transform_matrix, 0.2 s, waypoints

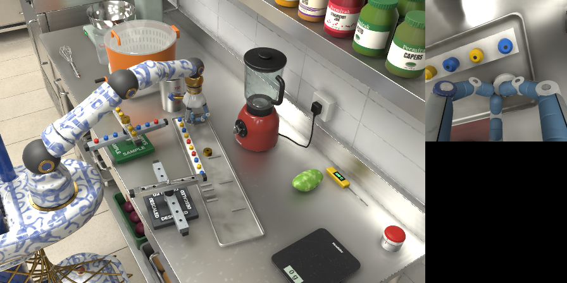R 656 118 23, 0 0 -100, 87 49 0, 9, tips 0 -12 132, 11 7 133, -11 6 133. Base. Camera 27 -1113 1107, 38 65 -65, 87 -49 2
matrix: -0.487 0.873 -0.003 0.656 0.873 0.487 -0.003 0.118 -0.001 -0.004 -1.000 0.023; gripper: 0.009; thumb: 0.000 -0.012 0.132; index: 0.011 0.007 0.133; middle: -0.011 0.006 0.133
base: 0.000 0.000 0.000

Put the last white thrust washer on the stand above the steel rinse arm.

matrix: -0.483 0.875 -0.004 0.652 0.875 0.483 -0.003 0.093 0.000 -0.005 -1.000 0.025; gripper: 0.000; thumb: 0.000 -0.009 0.130; index: 0.006 0.004 0.129; middle: -0.006 0.004 0.129
